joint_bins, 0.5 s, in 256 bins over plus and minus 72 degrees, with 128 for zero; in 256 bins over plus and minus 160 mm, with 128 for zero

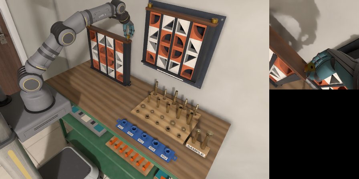R joints 21 39 16 44 -3 62 -11, 644 -102 1170, 0 1 -100, 100 0 0, 22, tips 13 20 104, 18 56 105, 4 54 105. Torso joints 578. Base. Camera -172 -784 1599, 62 47 -63, 63 -78 4

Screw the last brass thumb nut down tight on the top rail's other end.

129 127 128 133 128 125 128 23 128 128 128 128 128 128 128 128 128 128 128 128 128
